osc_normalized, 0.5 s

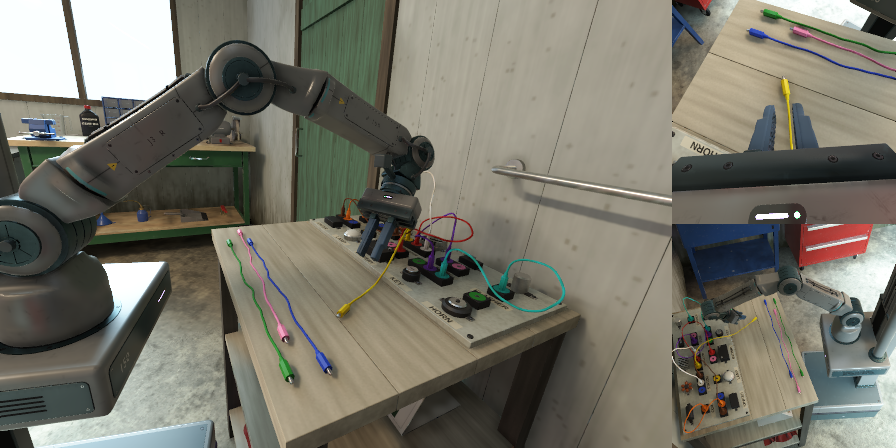R 582 -39 99, -49 -43 -76, -65 76 -1, 18. Base. Camera 386 -521 318, 24 92 -31, 97 -23 7

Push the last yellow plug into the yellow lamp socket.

[-0.179, -0.144, -0.269, -0.103, 0.123, 0.116, 0.67, 0.000, 0.000, 0.000]
